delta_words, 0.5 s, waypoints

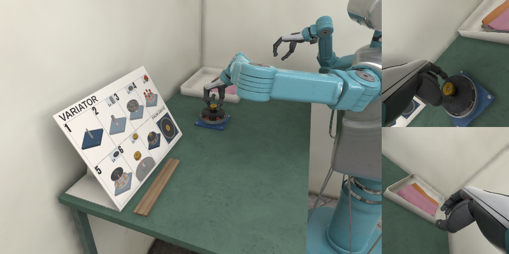R 429 361 1303, -29 94 19, -79 -35 51, 24, tips 15 27 124, 21 66 125, 4 66 125. L 92 488 1013, -1 100 0, 88 1 -48, 19, tips 7 -23 125, 24 -69 126, 7 -45 69. Base. Camera 565, 0 50 86, 100 0 0

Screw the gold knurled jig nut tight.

R right 0t500500500m500499500 L right 0 close 18t509489497i493512497m500500499
